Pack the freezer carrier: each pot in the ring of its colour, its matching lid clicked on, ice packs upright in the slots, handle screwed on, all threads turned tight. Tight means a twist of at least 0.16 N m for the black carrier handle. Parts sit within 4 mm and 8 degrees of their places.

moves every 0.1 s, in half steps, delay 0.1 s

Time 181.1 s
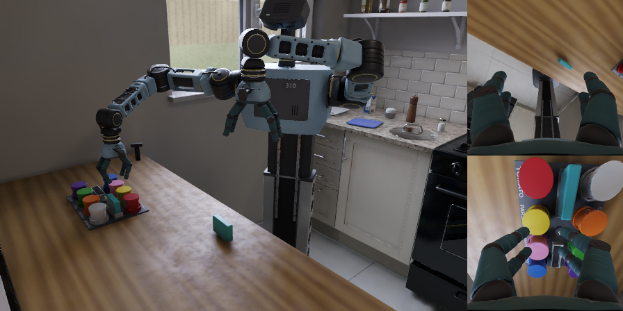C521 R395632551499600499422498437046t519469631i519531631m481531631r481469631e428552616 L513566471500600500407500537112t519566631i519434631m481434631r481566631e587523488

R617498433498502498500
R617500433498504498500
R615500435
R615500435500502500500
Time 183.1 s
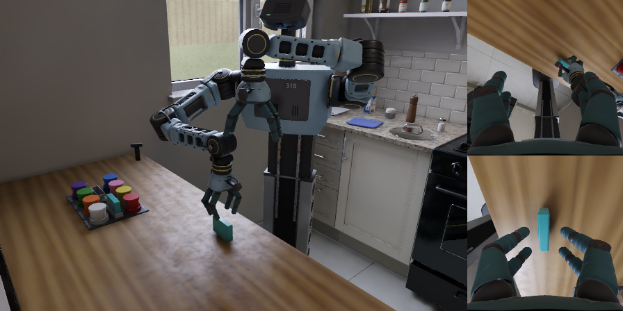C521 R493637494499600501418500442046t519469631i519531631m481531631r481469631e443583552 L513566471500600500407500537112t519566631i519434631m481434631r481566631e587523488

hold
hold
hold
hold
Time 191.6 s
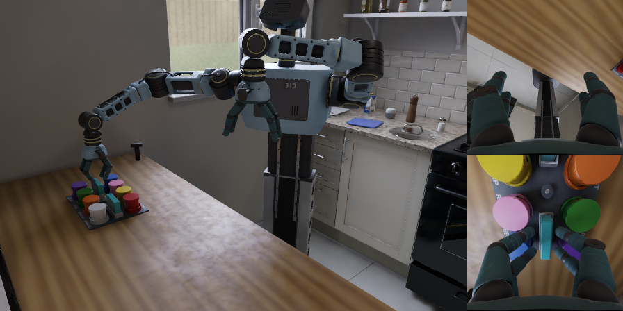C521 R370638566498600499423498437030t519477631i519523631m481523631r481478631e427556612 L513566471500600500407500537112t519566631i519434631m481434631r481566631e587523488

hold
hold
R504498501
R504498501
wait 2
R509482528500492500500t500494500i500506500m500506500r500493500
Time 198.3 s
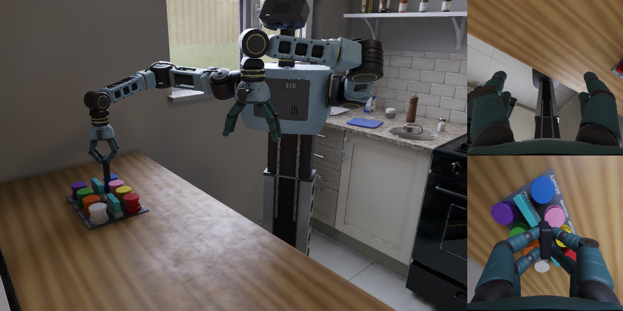C521 R381619561500600501598500521011t519488629i519515630m481514631r481487630e430549620 L513566471500600500407500537112t519566631i519434631m481434631r481566631e587523488

R501540443498472502500
R501542474498484502500
R504534493
R504518501
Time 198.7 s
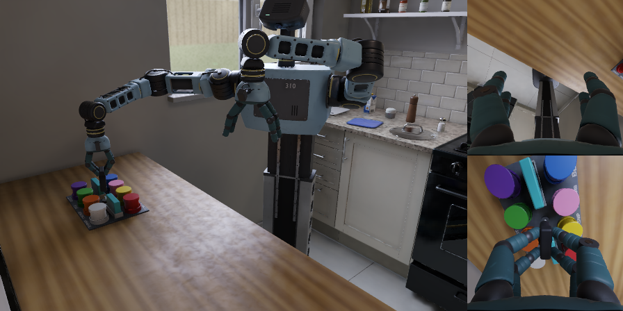C521 R380626550500600500593500537011t519488629i519515630m481514631r481487630e427555611 L513566471500600500407500537112t519566631i519434631m481434631r481566631e587523488

hold
hold
hold
R502508500500500498500
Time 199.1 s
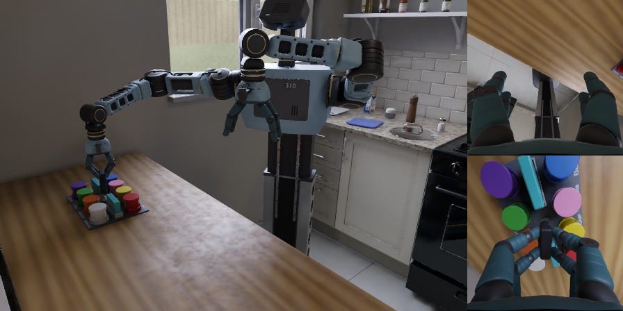C521 R380628550500600500593500537011t519488629i519515630m481514631r481487630e426556610 L513566471500600500407500537112t519566631i519434631m481434631r481566631e587523488

R500518502501500494500
R500528502
R500530502
R502526500
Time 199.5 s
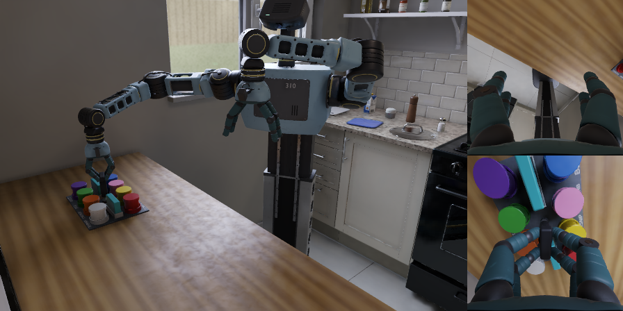C521 R380631550503600500593497537011t519488629i519515630m481514631r481487630e426557609 L513566471500600500407500537112t519566631i519434631m481434631r481566631e587523488

R504518501500500500500
hold
hold
hold
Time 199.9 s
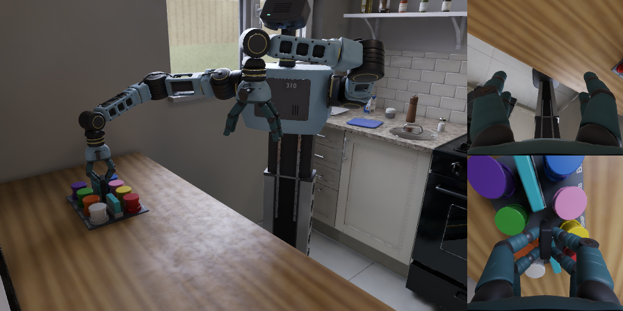C521 R380634550503600500593498537011t519488629i519515630m481514631r481487630e426558607 L513565471500600500407500537112t519566631i519434631m481434631r481566631e587523488

hold
hold
R504506501499500504500
R504502501499508506500
R504502501501546506500
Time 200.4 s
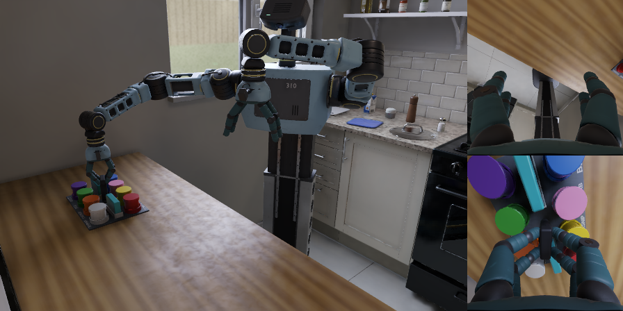C521 R380634550501600500593499536011t519488629i519515630m481514631r481487630e426558608 L513566471500600500407500537112t519566631i519434631m481434631r481566631e586523488

R502502500502590502500
R502502500500620502500
R502502500500632502500
R502502500500634502500
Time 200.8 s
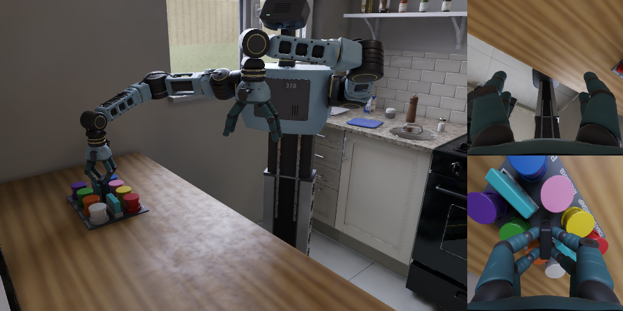C521 R380634550500600500599500483011t519488630i519514630m481513631r481487630e426558609 L513566471500600500407500537112t519566631i519434631m481434631r481566631e587523488

R502502500500634500500
R502502500500634500500
R502502500500634500500
R502502500500636500500
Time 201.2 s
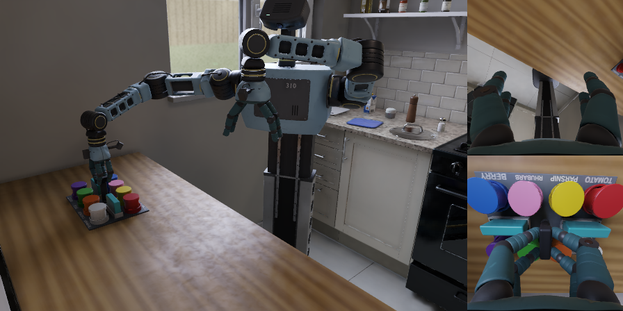C521 R380634551500600500554500416011t519488630i519514630m481513631r481487630e426558609 L513566471500600500407500537112t519566631i519434631m481434631r481566631e587523488

R502502500500636500500
R502502500500636500500
R502502500500634500500
R502502500500634500500
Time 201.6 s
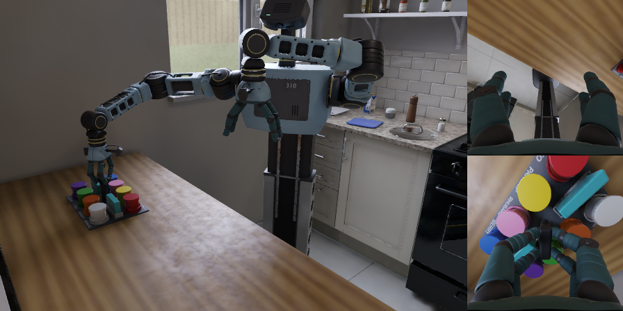C521 R380634551500600500474500403011t519488630i519514630m481513630r481487630e426558609 L513566471500600500407500537112t519566631i519434631m481434631r481566631e587523488

R502502500500634500500
R502502500500636500500
R502502500500636498500
R500502500500636498500
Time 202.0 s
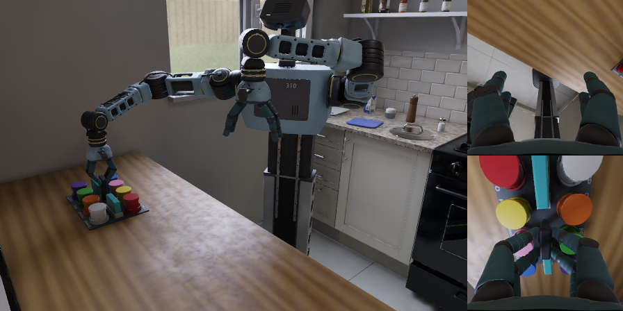C521 R380634550499600500411499454011t519487630i519514630m481513630r481487630e426558609 L513566471500600500407500537112t519566631i519434631m481434631r481566631e587523488

R500502500500634500500
R502502500500634500500
R502502500498634502500
R502502500498636500500
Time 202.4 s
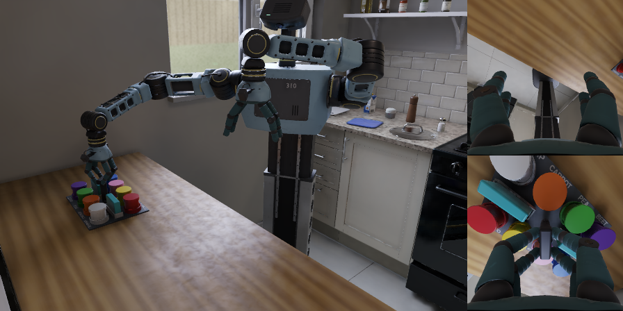C521 R380634550500600500406500534011t519487630i519514630m481513630r481487630e426558608 L513566471500600500407500537112t519566631i519434631m481434631r481566631e587523488

R502502500498636500500
R502500500500636500500
R502500500500634500500
R502500500500634500500
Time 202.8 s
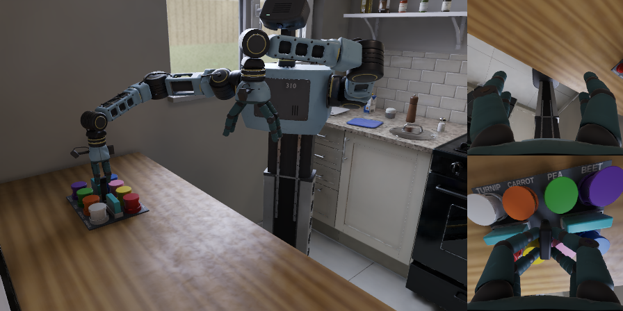C521 R380634550500600500463500593011t519487630i519514630m481513630r481487630e426558609 L513566471500600500407500537112t519566631i519434631m481434631r481566631e587523488

R502500502498626502500t500529483m500456462
R502500502500588502500
R502500500500546500500
hold
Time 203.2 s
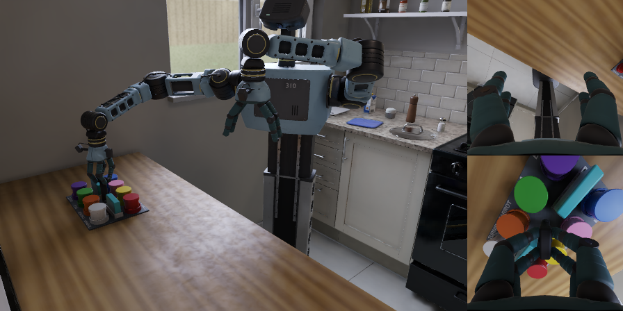C521 R380634550500600500528500596011t519487630i519514630m481513630r481487630e426558609 L513566471500600500407500537112t519566631i519434631m481434631r481566631e587523488

hold
hold
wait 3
Re502506502
Re502508500
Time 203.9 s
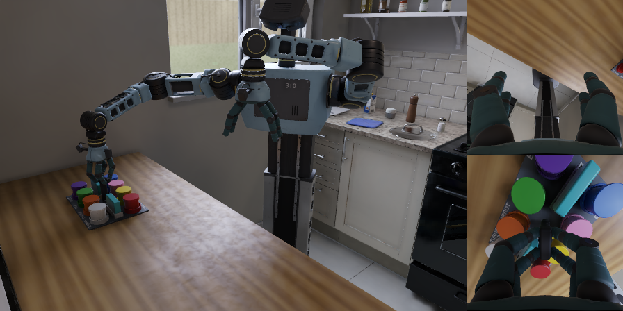C521 R380634550500600500532500595011t519487630i519514630m481513630r481487630e426558609 L513566471500600500407500537112t519566631i519434631m481434631r481566631e587523488

Re504520503 Le496504499
Re504526503
Re505530505
Re507540505
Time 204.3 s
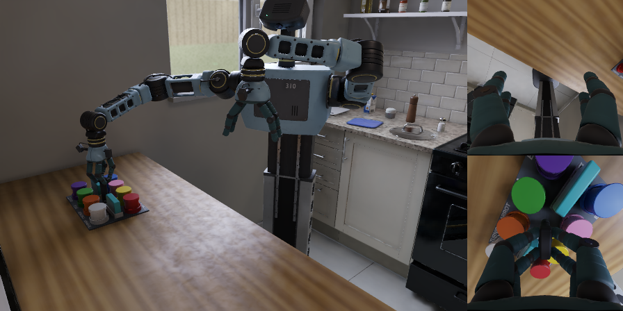C521 R380634550500600500531500595011t519487630i519514630m481513630r481487630e426560609 L513565472500600500407500537112t519566631i519434631m481434631r481566631e587523488

Re511556504
Re516574501
Re521584496
R502500500500500502500e527592487
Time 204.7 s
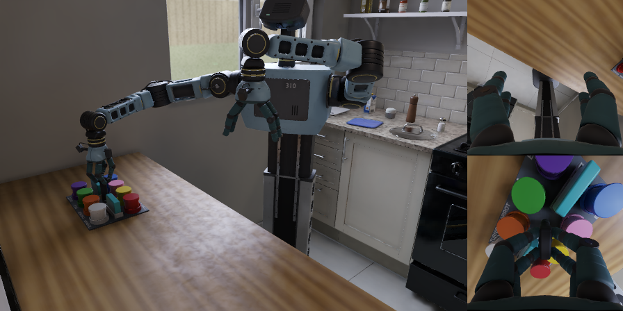C521 R380634550500600500531500595011t519487630i519514630m481513630r481487630e428568610 L513565471500600500407500537112t519566631i519434631m481434631r481566631e587523487

Re529592475
Re532590463
Re533582456
R502500500t500528484i500456464e535576448
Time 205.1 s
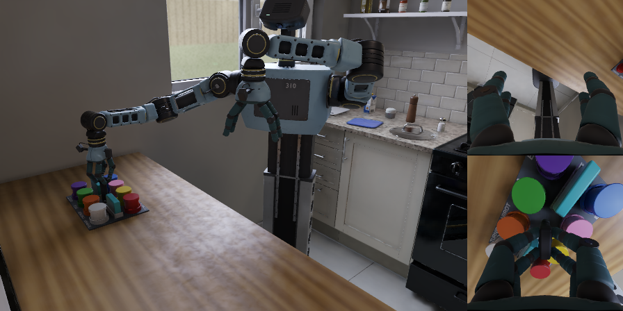C521 R380634550500600500531500595011t519487630i519514630m481513630r481487630e433584606 L513566471500600500407500537112t519566631i519434631m481434631r481566631e587523487

Re536568440
Rt500526486i500459469m500459467r500540470e535558436
R502498500t500512495i500478490m500478489r500521490e527540448
R504496501t500499500i500501500m500501500r500499500e514520468
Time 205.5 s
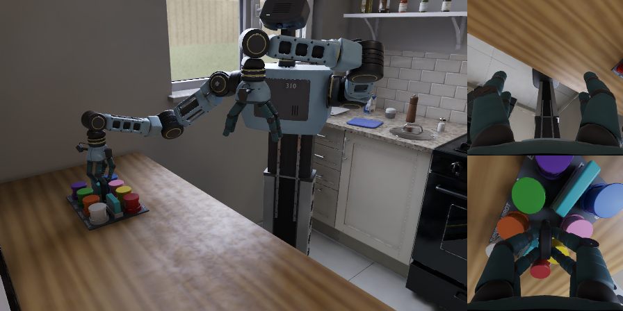C521 R380634550500600500531500595011t519487630i519514630m481513630r481487630e439597597 L513566471500600500407500537112t519566631i519434631m481434631r481566631e587523488

R504478501t500498500i500503500m500503500r500497500
R504456501t500496500i500504500m500504500r500496500
R502450500504502511500t500487500i500513500m500513500r500487500
R502464498509504524500t500478501i500521500m500522500r500481501
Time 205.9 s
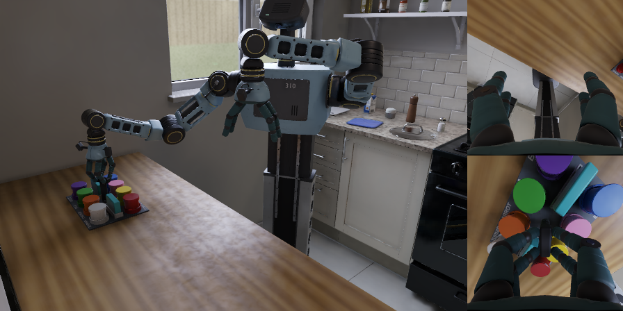C521 R380631550500600500531500595018t519484630i519518631m481517631r481483631e440599593 L512566471501600500407500537112t519566631i519434631m481434631r481566631e587523488

R503482496513506535500t500483500i500516500m500518500r500483500
R501490494515508540500t500490500m500510500
R501494494516508542500r500495500
R499494494516508542500m500501500
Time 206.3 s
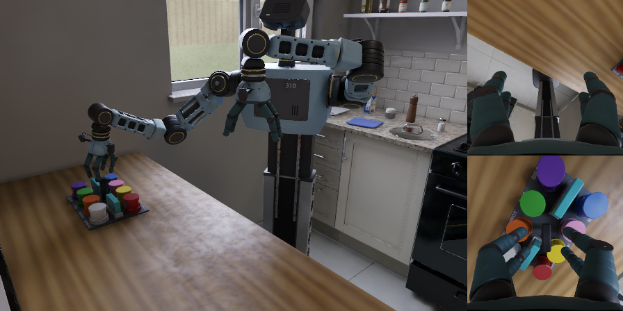C521 R380626550482598507535500594054t519465631i519535631m481535631r481466631e442600595 L513566471500600500407500537112t519566631i519434631m481434631r481566631e587523487

R499510496516508542500e519520508
R501530494517508540500e531530498
R507534483512506531500e537536479
R516520469507502518500e532530460
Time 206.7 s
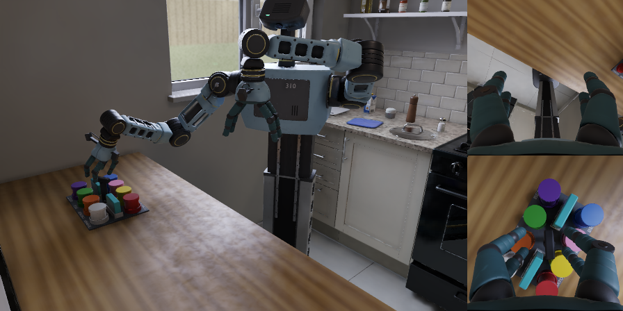C521 R378628549458589518540500592056t519464631i519536631m481536631r481464631e445604597 L513566471501600500407500537112t519566631i519434631m481434631r481566631e587523488

R513506456e521520443
R500500449e511508433
R481498453e503498431
R467498463m500497500e499490434
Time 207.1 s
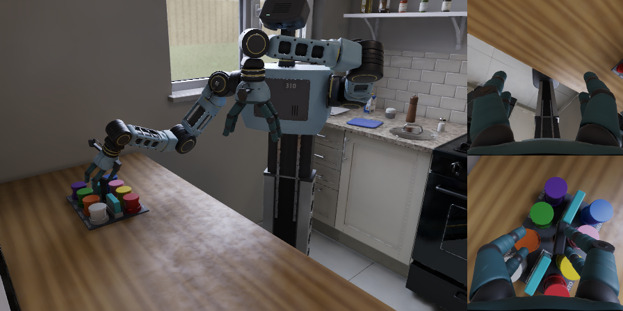C521 R380631542451585522541500591056t519464631i519536631m481539631r481464631e450608588 L513566471500600500407500537112t519566631i519434631m481434631r481566631e587523488

R454498483m500495500e491484453
R451498502m500494500
R455498524m500494500
R465498542
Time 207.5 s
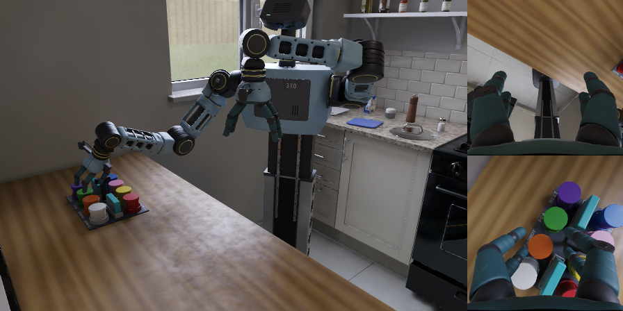C521 R372631537452585522541500591056t519464631i519536631m481536631r481464631e449606579 L513566471500600500407500537112t519566631i519434631m481434631r481566631e587523488

R486498552
R505496556m500502500
R525498550m500504500
R541500539m500507500
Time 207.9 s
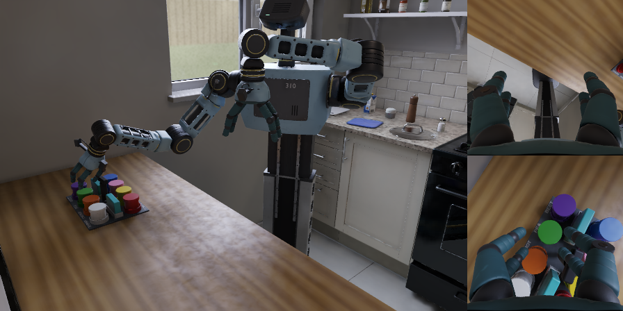C521 R368630545451585521541500591056t519464631i519536631m481529631r481464631e448606584 L513566471500600500407500537112t519566631i519434631m481434631r481566631e587523488

R553502521m500508501
R557500501m500508501
R551500478m500507500e528518481
R540500461e527514456
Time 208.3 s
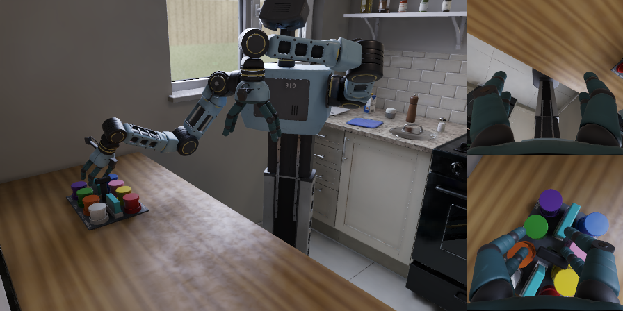C521 R375631550451585521540501592056t519464631i519536631m481536631r481464631e453610589 L513566472501600500407500537112t519566631i519434631m481434631r481566631e587523487

R522498451e520506439
R502498447e506494440
R483498454m500497500
R466498465m500495500
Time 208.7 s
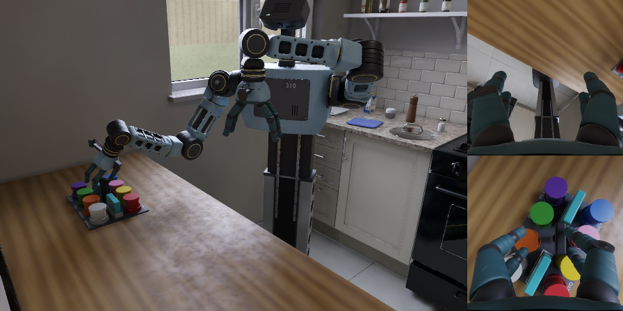C521 R380631542451585521541500591056t519464631i519536631m481542631r481464631e457612581 L513566471500600500407500537112t519566631i519434631m481434631r481566631e587523487

R454498483m500493500
R449498502m500492500
R453498523m500492500
R464498540m500495501
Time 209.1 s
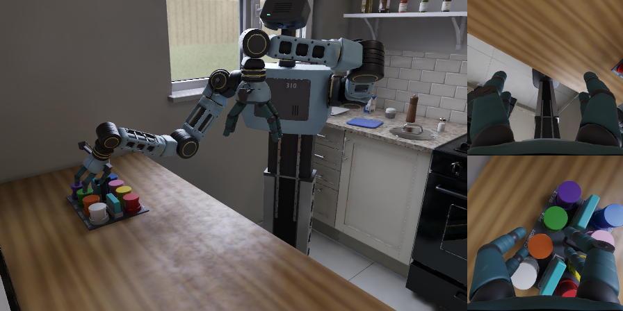C521 R372631537452585522541500591056t519464631i519536631m481538631r481464631e453608575 L513566471500600500407500537112t519566631i519434631m481434631r481566631e587523488

R484498552
R503496556
R524498552m500504501
R541500539m500507500
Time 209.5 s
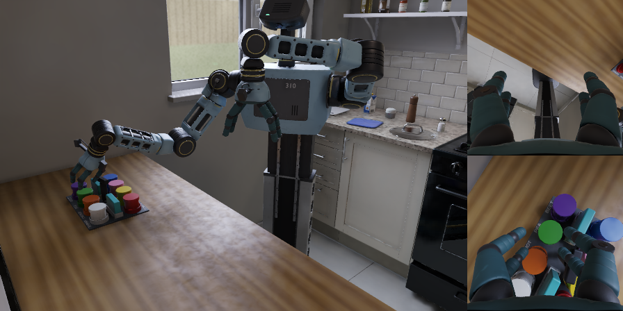C521 R368631545452585521541500591056t519464631i519536631m481529631r481464631e452608579 L513566471500600500407500537112t519566631i519434631m481434631r481566631e587523487

R553502521m500508500e527524528
R559500501m500509500
R553500480m500507500
R540498463m500505500
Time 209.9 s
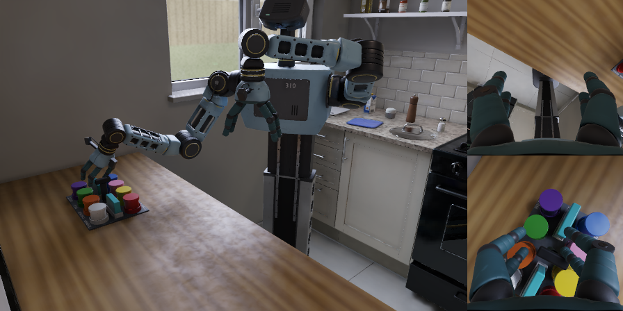C521 R375631550451585521540501592056t519464631i519536631m481535631r481464631e457612585 L513566472501600500407500537112t519566631i519434631m481434631r481566631e587523487

R525482464
R514460480
R505458497494502491500m500498500e493488464
R502474513488506477500m500496500e490484459
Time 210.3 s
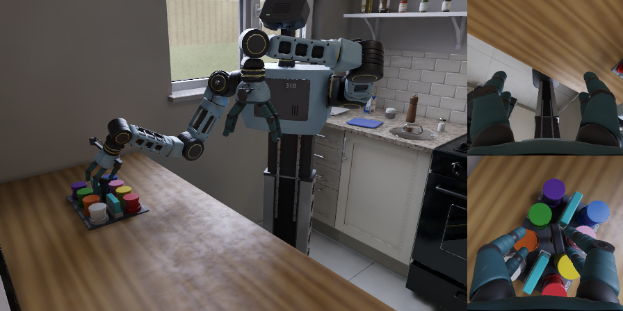C521 R380628544451585521540500591056t519464631i519536631m481542631r481464631e458613581 L513566471500600500407500537112t519566631i519434631m481434631r481566631e587523488

R500492518482508466500m500496500e483480462
R500500520481508462500
R498502520479508461500
R498502520479508461500e478470455
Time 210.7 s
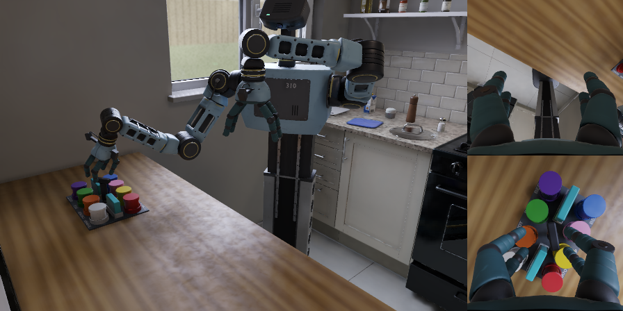C521 R380626546468593515544501590056t519464631i519536631m481538631r481464631e455610575 L513566471500600500407500537112t519566631i519434631m481434631r481566631e587523488

R498502522479508461500m500499500e490458418
R500504520479508461500e492444398
R506504511485504471500e493450421
R507502505493502484500e494468458
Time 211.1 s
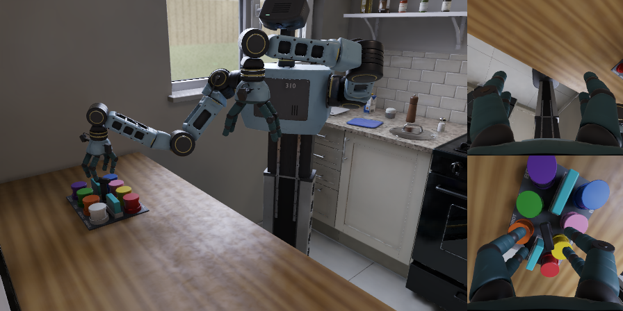C521 R380627550493600503549501587056t519464631i519536631m481537631r481464631e453603564 L513566471500600500407500537112t519566631i519434631m481434631r481566631e587523487

hold
hold
hold
R502516500502486500500t500502500i500498500m500498500r500502500
